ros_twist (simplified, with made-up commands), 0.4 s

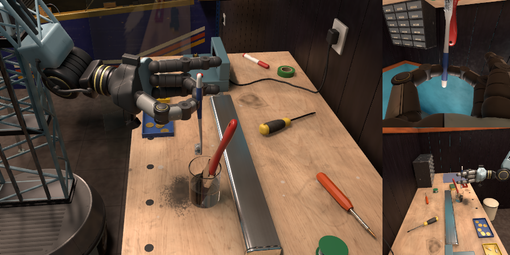R 521 681 259, 37 93 -7, -93 37 2, 7, tips 0 -19 158, 30 96 176, 0 12 159, -30 106 172. Camera 1086 621 610, -81 6 -59, 8 100 -1

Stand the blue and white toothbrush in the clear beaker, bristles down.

twist: {linear: {x: 0.000, y: -0.001, z: -0.071}, angular: {x: 0.00, y: -0.01, z: 0.01}}
gripper: {position: 0.000}
thumb: {thumb_x: 0.000, thumb_y: 0.000, thumb_z: 0.000}
index: {index_x: 0.000, index_y: 0.000, index_z: 0.000}
middle: {middle_x: 0.000, middle_y: 0.000, middle_z: 0.000}
ring: {ring_x: 0.000, ring_y: 0.000, ring_z: 0.000}
